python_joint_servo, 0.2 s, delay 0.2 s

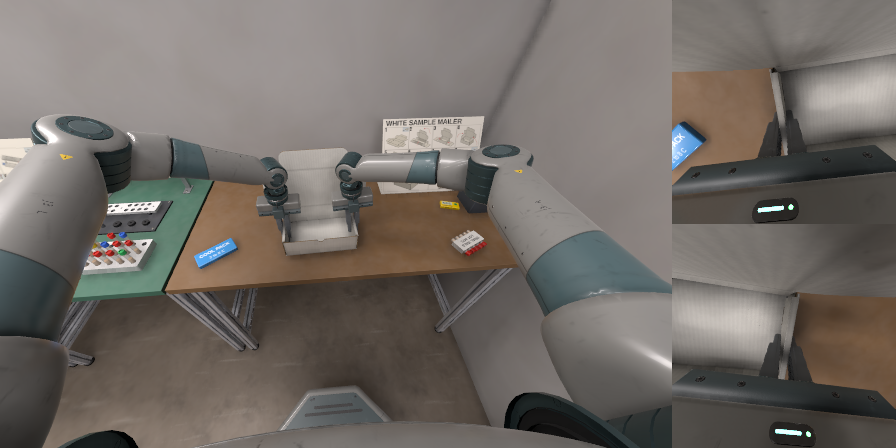R joints 83 19 -103 79 84 -78 58, 674 -106 28, 1 -8 -100, 5 -100 8, 13. L joints 95 21 -124 84 99 -59 62, 662 135 27, 1 0 -100, 5 -100 0, 9. Torso joints 800. Base. Head -4 47. Camera 132 -6 645, 67 -5 -74, -7 -100 0
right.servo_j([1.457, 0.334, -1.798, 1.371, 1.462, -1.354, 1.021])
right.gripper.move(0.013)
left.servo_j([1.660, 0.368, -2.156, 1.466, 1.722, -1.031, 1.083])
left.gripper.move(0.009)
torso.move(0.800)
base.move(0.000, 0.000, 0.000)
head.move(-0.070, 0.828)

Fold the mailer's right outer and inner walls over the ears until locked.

right.servo_j([1.454, 0.353, -1.783, 1.384, 1.473, -1.345, 1.010])
right.gripper.move(0.007)
left.servo_j([1.658, 0.370, -2.157, 1.471, 1.721, -1.027, 1.084])
left.gripper.move(0.004)
